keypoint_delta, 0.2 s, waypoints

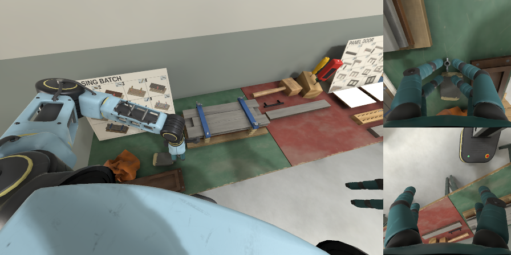R 439 327 6, 0 100 0, -96 0 27, 112, tips 19 -66 131, 19 66 131, -19 66 131, -19 -66 131. L -59 565 215, 0 100 1, 8 1 -100, 14, tips 19 15 131, 19 -15 131, -19 -15 131, -19 15 131. Base. Head 16 58. Camera 618, 0 85 53, 100 0 0

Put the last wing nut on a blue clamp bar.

R500500500i500500500r500500500 L499519502500501497500501497t500500500i500499500m500499500r500500500 B500500500
